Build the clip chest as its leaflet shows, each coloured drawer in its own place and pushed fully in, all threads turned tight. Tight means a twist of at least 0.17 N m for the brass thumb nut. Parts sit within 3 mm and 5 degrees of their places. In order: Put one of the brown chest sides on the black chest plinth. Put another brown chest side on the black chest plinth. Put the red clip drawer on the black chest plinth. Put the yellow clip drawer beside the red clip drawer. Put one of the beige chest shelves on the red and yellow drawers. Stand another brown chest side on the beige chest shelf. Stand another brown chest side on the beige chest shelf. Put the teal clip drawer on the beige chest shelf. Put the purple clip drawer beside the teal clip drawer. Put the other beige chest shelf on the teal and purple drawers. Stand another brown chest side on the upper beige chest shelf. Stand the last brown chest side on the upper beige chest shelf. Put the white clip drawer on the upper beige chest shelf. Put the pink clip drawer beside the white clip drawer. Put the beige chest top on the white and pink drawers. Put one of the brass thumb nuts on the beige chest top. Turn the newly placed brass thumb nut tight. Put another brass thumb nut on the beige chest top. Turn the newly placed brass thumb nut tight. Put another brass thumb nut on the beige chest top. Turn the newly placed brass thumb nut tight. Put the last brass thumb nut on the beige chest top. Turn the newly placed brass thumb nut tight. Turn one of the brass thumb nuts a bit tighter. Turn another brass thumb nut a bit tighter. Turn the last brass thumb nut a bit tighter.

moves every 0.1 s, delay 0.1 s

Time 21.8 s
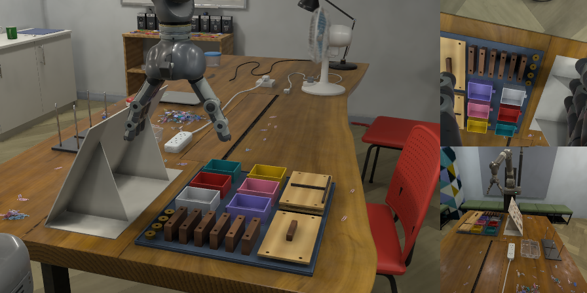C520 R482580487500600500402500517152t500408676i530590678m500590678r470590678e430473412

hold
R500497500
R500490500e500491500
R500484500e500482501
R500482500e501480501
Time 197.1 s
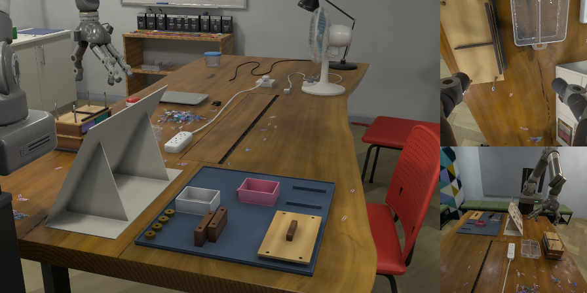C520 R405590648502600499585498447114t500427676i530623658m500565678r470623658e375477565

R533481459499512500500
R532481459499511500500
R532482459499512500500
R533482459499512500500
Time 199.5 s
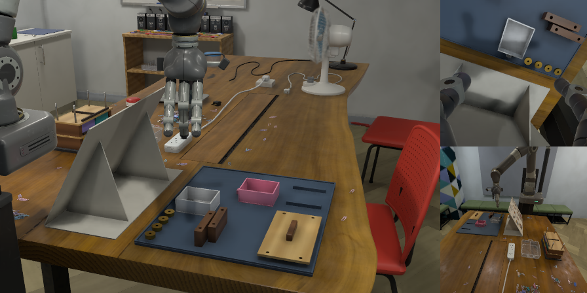C520 R485597536499600500496500400116t500428676i530625657m500568678r470625657e409469540

R521537466500509499500
R521536465500509499500
R521536465500508499500
R520536468500508499500
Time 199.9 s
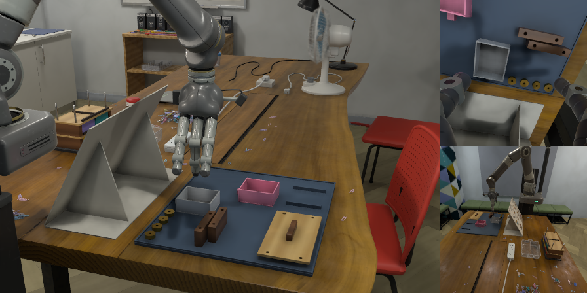C520 R494613520499600500482500402116t500428676i530625657m500568678r470625657e428479544

R519535470500508499500
R515530477500506498500
R508521488500503499500
R503512496500501499500
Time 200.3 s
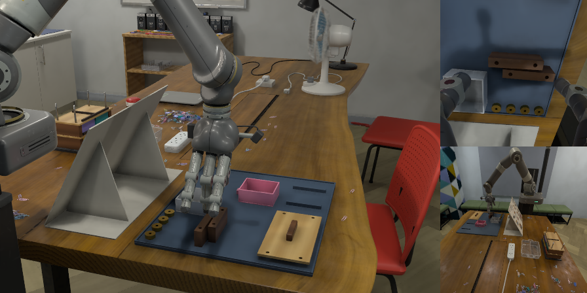C520 R502627508499600500472500404116t500428676i530625657m500568678r470625657e442488542

hold
R500501501
hold
hold
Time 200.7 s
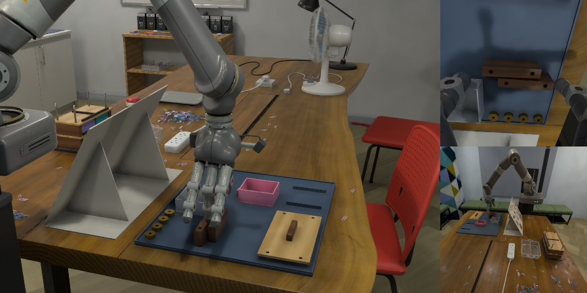C520 R502629508500600500472500404116t500428676i530625657m500568678r470625657e443489541

hold
R500506500
R500513500
R500519500
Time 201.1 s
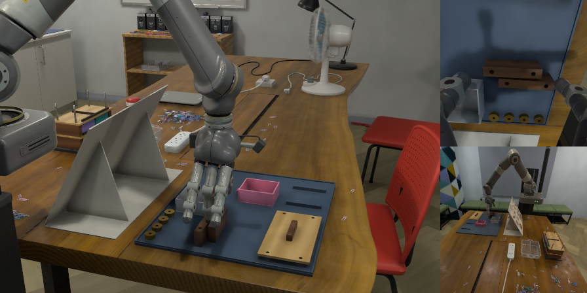C520 R502631508500600500472500404116t500428676i530625657m500568678r470625657e444490542

R499521500
R499518500
R500513500
R500506500
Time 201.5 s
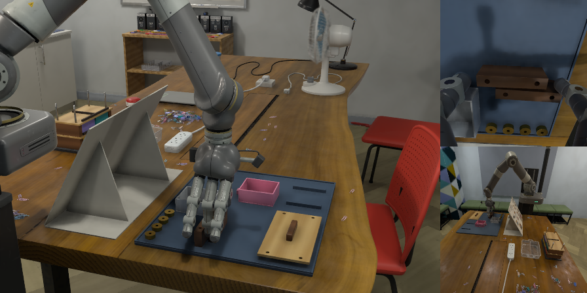C520 R502639508500600500472500404116t500428676i530625657m500568678r470625657e449495541

R500502500
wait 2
Rt500505500m500497500
Rm500496500
Rt500505500
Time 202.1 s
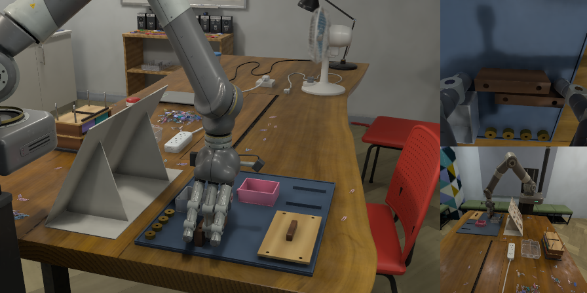C520 R502641508500600500472500404113t500430676i530625657m500567678r470625657e449495541

Rm500496500
Rm500496500
Rt500502500m500496500
Rt500503500m500496500
Rt500504500m500496500
Rm500496500
Rt500504500m500496500
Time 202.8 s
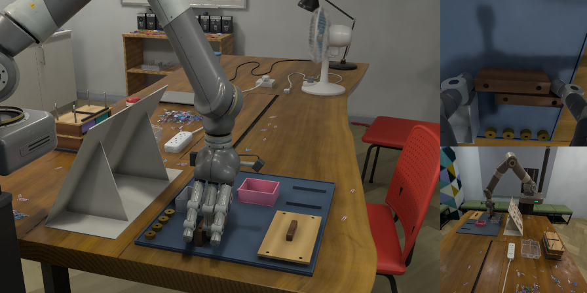C520 R502640508500600500472500404100t500436676i530625657m500559678r470625657e449495541

Rm500496500
Rt500499500m500499500
Rt500504500i500497503m500492500r500497503
Rt500509500i500493506m500485499r500493506
R500499500t500512500m500481499
R500493500t500512500i500493506r500492506
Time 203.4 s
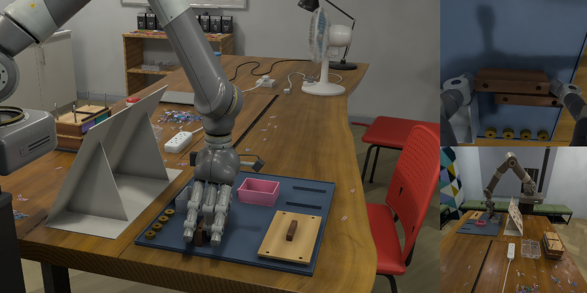C520 R502640508500600500472500404095t500437676i530621660m500556678r470621660e449495541

R500484501t500515500i500492506m500480499r500492506
R498470502i500492506r500492506
R497458506500499500500i500492506r500492505
R491455516500496500500i500492505m500480498r500492505
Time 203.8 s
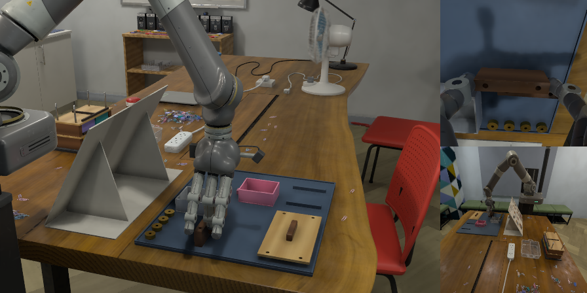C520 R502631509500600500472500404094t500438676i530612667m500556678r470612667e441487542

R486458527500494500500i500493504r500492505
R483461534500492501500i500497502r500492505
R481464536499491501500i500495503r500492505
R480465537499491501500
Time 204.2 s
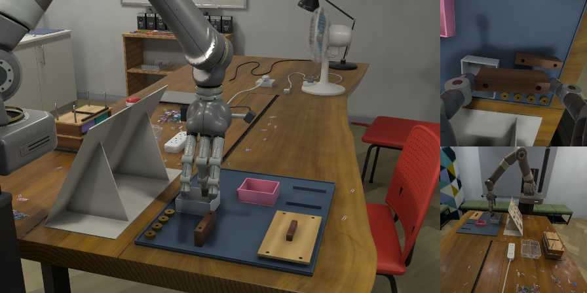C520 R496612521501600500482500402094t500438676i530606671m500556678r470603673e423476544

R480465538500491501500i500497501
R480465538500491501500i500499501r500499500
R480465537500492501500i500498501
R480465537500492501500
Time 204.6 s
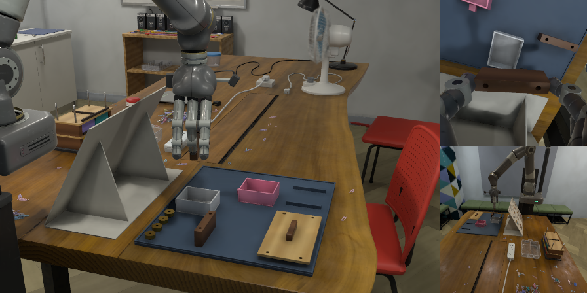C520 R487597537501600500495500400094t500438676i530603673m500556678r470598675e405467540

R480465538500491501500i500501499r500498501
R479465538500491501500t500513500i500500499r500497501
R479465537500491501500i500499500
R478467538500490501500
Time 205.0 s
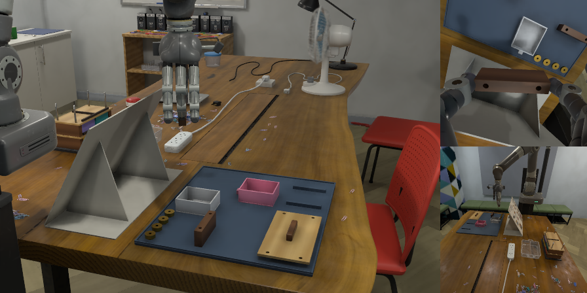C520 R478581553501600500508500400094t500439676i530601674m500556678r470596676e394462529

R478469541500490501500i500495502r500499500
R476474543500490501500
R474479544500490501500
R473487545500489501500
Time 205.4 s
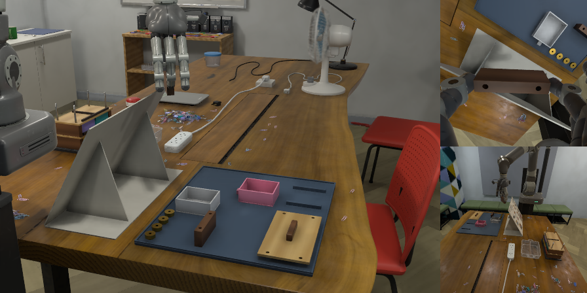C520 R469570569501600500521500402094t500438676i530597675m500556678r470594676e390461523

R472494547500488501500
R472499548500489501500
R472501547501489500500
R471503546501488500500
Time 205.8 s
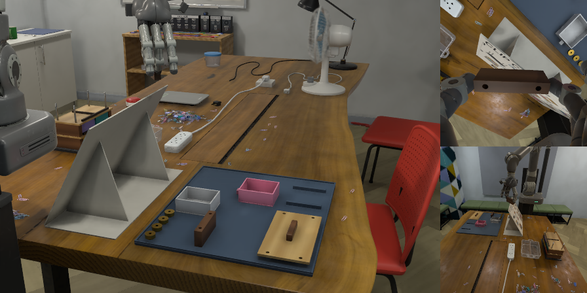C520 R455566592500600499539499408094t500438676i530596676m500556678r470594676e387462530

R471505545501488501500
R471509545500489501500
R471512545501489500500
R471514544501489500500
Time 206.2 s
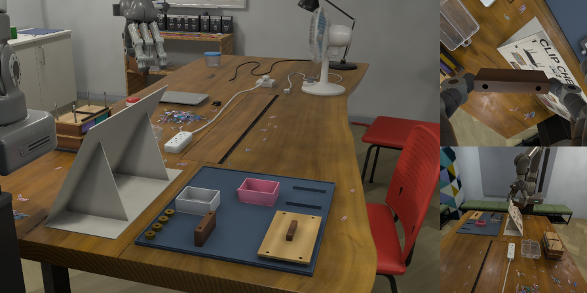C520 R442569612500600499555499416094t500438676i530596676m500556678r470594676e384465542

R472515543501489500500
R472516543501489500500
R472516543501489500500
R471516543501489500500
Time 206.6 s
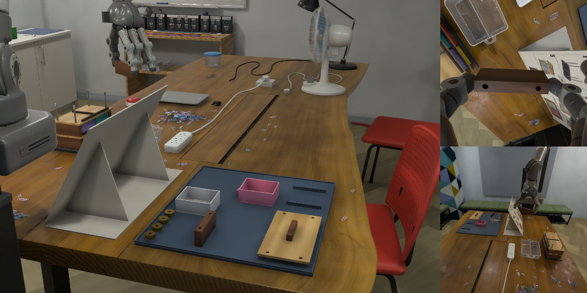C520 R429576632500600499568499427094t500438676i530596676m500556678r470594676e381471556

R471517543501489500500
R471517542501489500500
R471517542501489500500
R471517542501489500500
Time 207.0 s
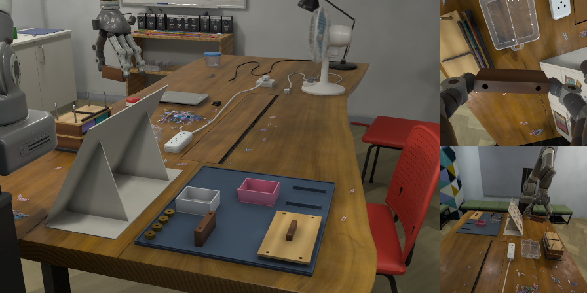C520 R416584651500600499580499440094t500438676i530596676m500556678r470594676e378480569

R471518542501489501500
R471518542501489501500
R471517541501490500500
R472516539502490500500
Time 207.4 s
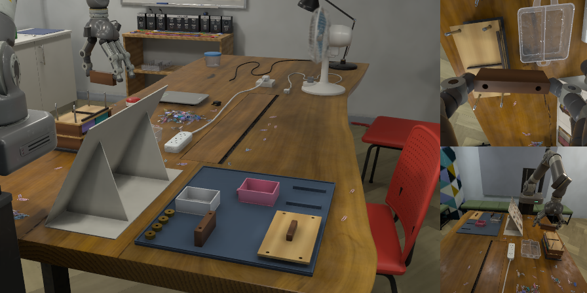C520 R403592669500600498589500454094t500438676i530596676m500556678r470594676e375493582

R474515535502490500500
R482511526501493500500
R489507516501496500500
R496502507
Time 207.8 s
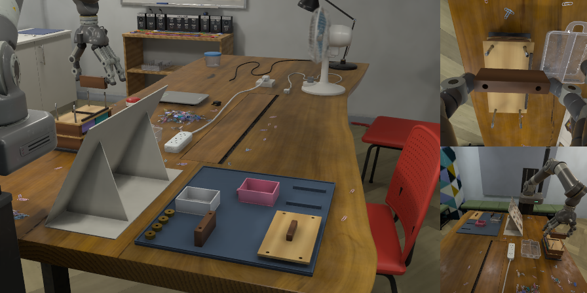C520 R393598682500600499594499465094t500438676i530596676m500556678r470594676e374503589

hold
hold
hold
R502501505
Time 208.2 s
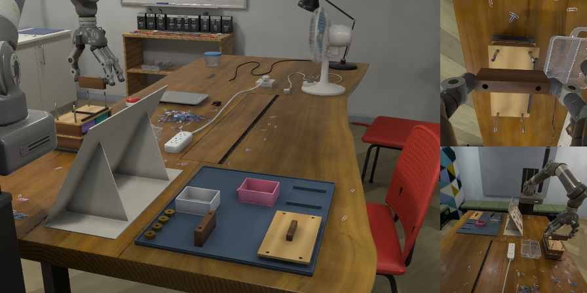C520 R392598684500600500594500466094t500438676i530596676m500556678r470594676e374504590

R504503509499500500500
R505507510
R505509508499500500500
R502507504499500500500
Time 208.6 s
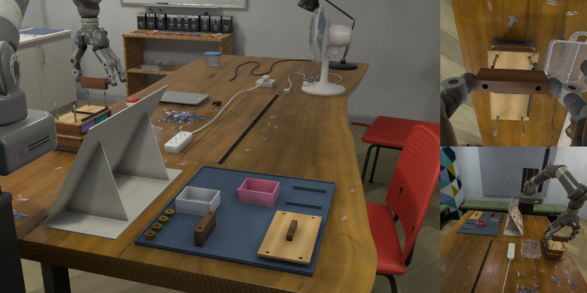C520 R394600687500600498594499466094t500438676i530596676m500556678r470594676e376510594

R501507501
R500508500
R500508500
R500507500
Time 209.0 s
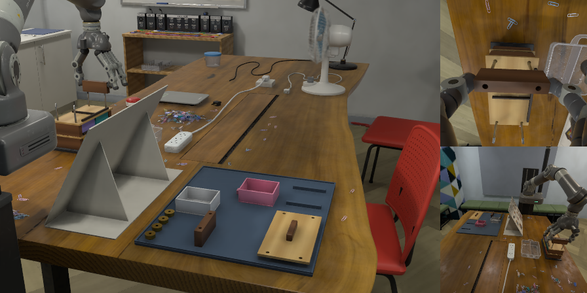C520 R394604688500600498594499466094t500438676i530596676m500556678r470594676e376512595

R500507499
hold
R500501500
hold
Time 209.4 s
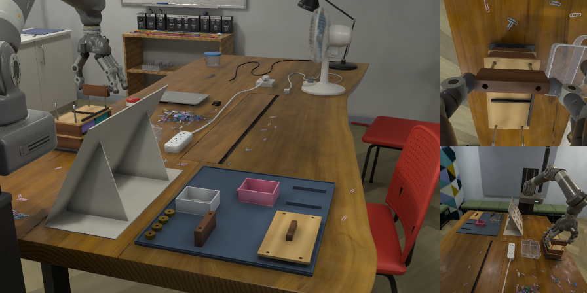C520 R394606688500600498594499466094t500438676i530596676m500556678r470594676e376513595

hold
R500505500
R500512500
R500519500
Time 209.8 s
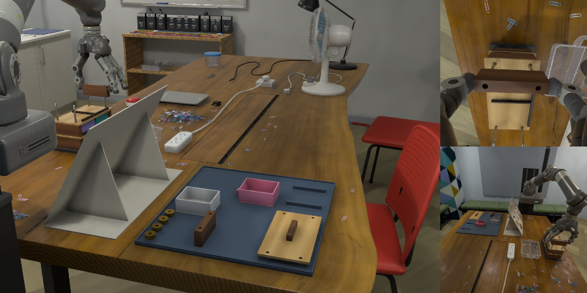C520 R394607688500600498594499466094t500438676i530596676m500556678r470594676e376513595

R500522500
R501518500
R501512500
hold
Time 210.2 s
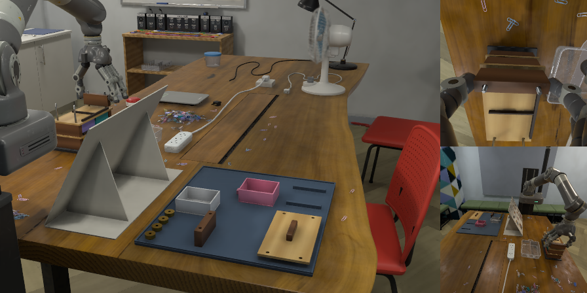C520 R394616688500600498594499466094t500438676i530596676m500556678r470594676e376517597

hold
R500500501
hold
Rt500511500i500499500m500485499
Rt500504500m500495500
Rt500499500i500501500m500501500
Rt500498500i500501500m500502500
Rt500496500m500503500
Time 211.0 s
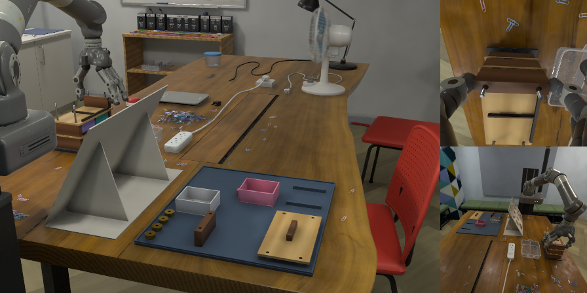C520 R394617688500600498594499466099t500436676i530596676m500558678r470594676e376517597

Rt500496501m500503500
hold
Rt500496500i500510494m500507500r500511494
Rt500496499i500517490m500509500r500520489
Ri500517490
R500498499t500498499i500515490m500504500r500515490
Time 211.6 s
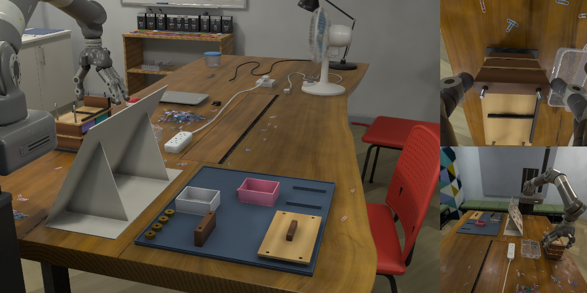C520 R394617688500600498594499466112t500431676i530607670m500566678r470607669e376517597

R500492499i500512492r500512491
R500484500i500510493r500510492
R501472498i500507494
R504462495500501500500r500504497
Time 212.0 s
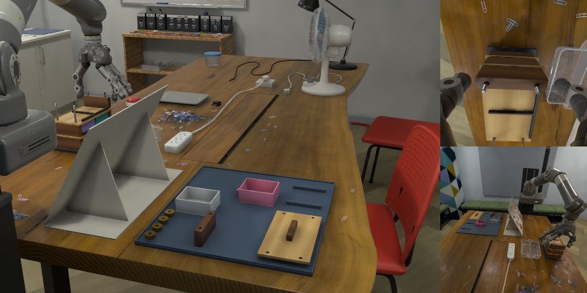C520 R394612688500600498594499466115t500430676i530622659m500568678r470622659e376514596

R514462483500505500500i500502498
R523468471500508500500
R528474464500510500500
R529478462500511500500
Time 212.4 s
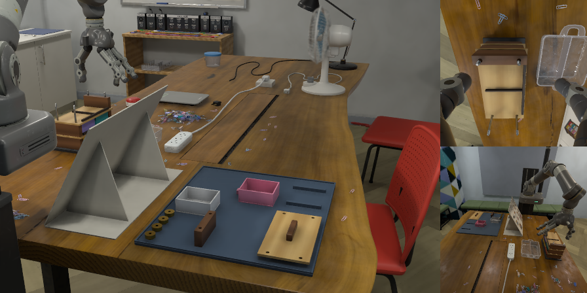C520 R400598681500600499592499460115t500430676i530624657m500568678r470625657e377502589

R530480461499511499500
R529481460499511499500t500499500
R529481459500511500500
R529480459500511500500
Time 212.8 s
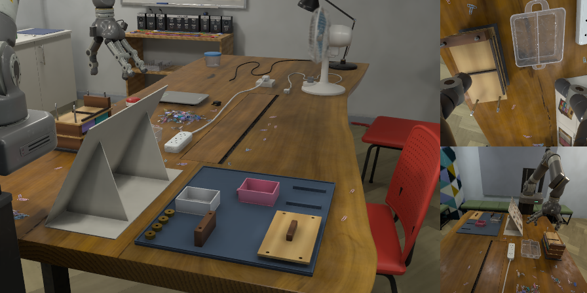C520 R414588661500600500582500443115t500430676i530625657m500568678r470625657e379484573

R529480460499511500500
R528481460499511499500
R527482459499511499500
R527482457499510500500
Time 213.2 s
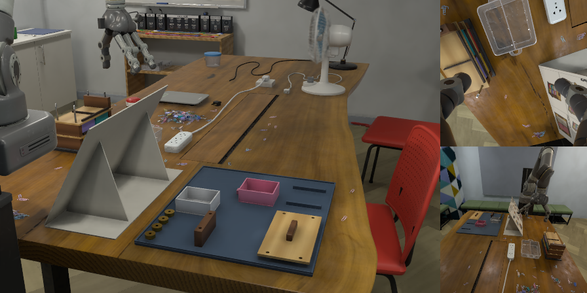C520 R427579643501600500571500430116t500429676i530625657m500568678r470625657e381474561

R528484457499510500500
R528487457499511500500
R527490456499511500500
R525493458499510500500
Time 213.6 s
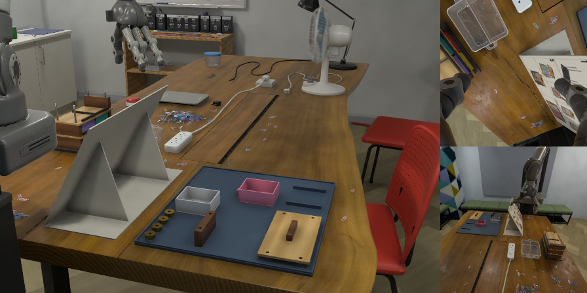C520 R439573624500600501559500419116t500429676i530625657m500568678r470625657e384467548

R516497474499507500500
hold
R500501500
hold
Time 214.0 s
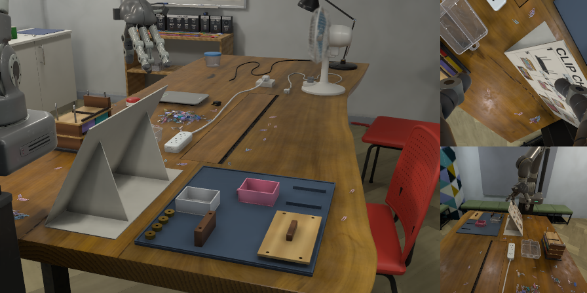C520 R444571615500600500552500415116t500429676i530625657m500568678r470625657e385466544

R502499496
R512499481500505500500
R522499463500509500500
R526499454500511500500
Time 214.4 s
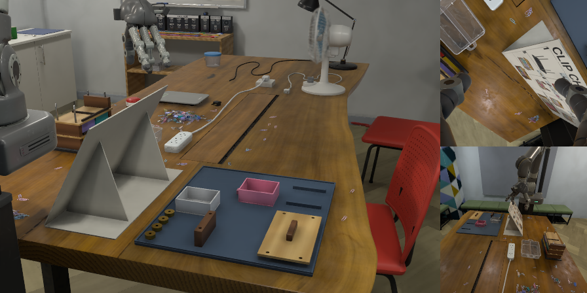C520 R447571609500600500548500412116t500429676i530624657m500568678r470625657e387464540

R525499453500511500500
R524500454500511500500
R524501453499511500500
R524502452499511500500
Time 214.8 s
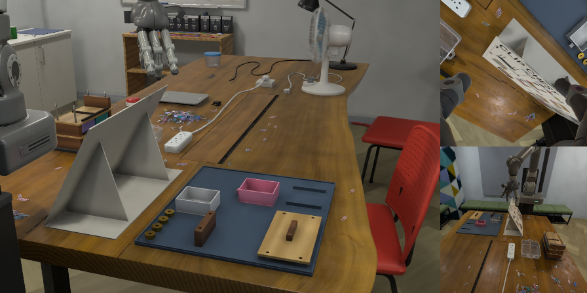C520 R459571588500600500532500405116t500429676i530624657m500568678r470625657e389462530

R523504453499511500500
R522509454499511500500
R522514455500510500500
R521521457500509499500
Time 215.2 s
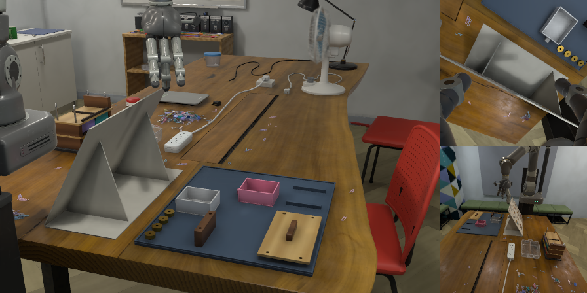C520 R467573570500600500518500402116t500429676i530624657m500568678r470625657e391461525

R519526459499509499500
R517530461499509500500
R517532462500509500500
R517533462500508499500
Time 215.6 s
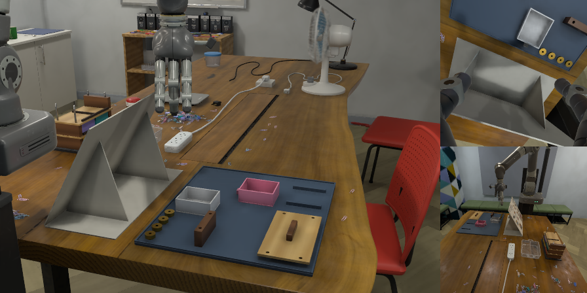C520 R477586549499600500502500400116t500429676i530624657m500568678r470625657e398464533

R516533462499508499500
R515533463499508499500
R515533463500508499500
R515533462500508499500
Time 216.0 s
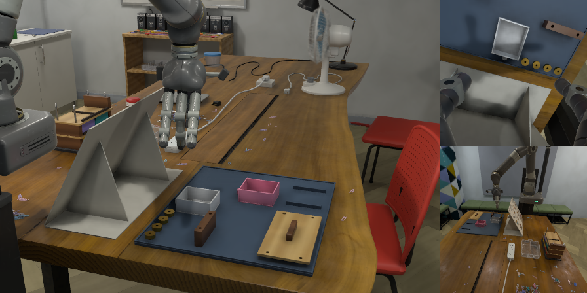C520 R484601532499600500490500401116t500429676i530624657m500568678r470625657e411470541

R515533461500508499500
R515533462500508499500
R515532463500508499500
R513531465500507499500
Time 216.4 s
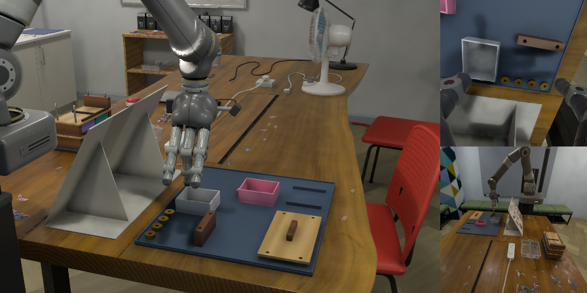C520 R491616515499600500477500403116t500429676i530624657m500568678r470625657e429478542

R511529470500506499500
R508523481500504499500
R504516491499502499500
R501508498
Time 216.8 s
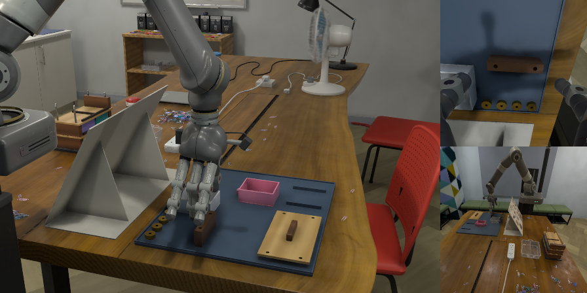C520 R495627504499600501470500405116t500429676i530624657m500568678r470625657e439485539

R500502500500500499500
hold
hold
R500506501
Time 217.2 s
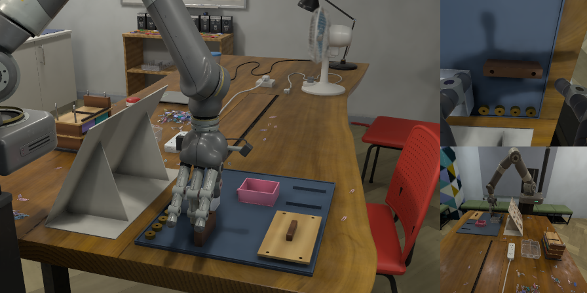C520 R495629503500600500470500405116t500429676i530624657m500568678r470625657e441486539

R499513500
R499518499
R500520500
R500518500
